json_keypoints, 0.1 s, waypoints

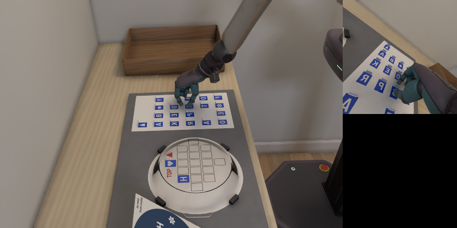R 620 5 30, 7 -1 -100, 99 -10 7, 4, tips 15 33 124, 16 61 125, 6 44 74, -10 40 66, -22 39 60. Base. Camera 636 947 750, 3 -77 -63, -100 0 -4
{"arm": {"points": [612.3, 6.2, 149.8, 608.2, 6.4, 29.3, 632.5, 4.0, 30.9], "thumb": [15.1, 32.7, 124.3], "index": [15.8, 60.7, 125.4], "middle": [6.1, 43.6, 74.3], "ring": [-10.0, 39.9, 66.1], "little": [-21.6, 39.0, 59.9]}, "base": [0.0, 0.0, 0.000]}

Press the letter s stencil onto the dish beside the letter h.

{"arm": {"points": [612.4, 6.4, 150.0, 610.6, 6.5, 29.6, 630.4, 4.5, 30.9], "thumb": [15.2, 40.2, 124.3], "index": [16.8, 52.9, 125.5], "middle": [6.5, 44.0, 74.3], "ring": [-10.1, 40.3, 65.5], "little": [-21.4, 39.0, 59.9]}, "base": [0.1, -0.3, 0.000]}
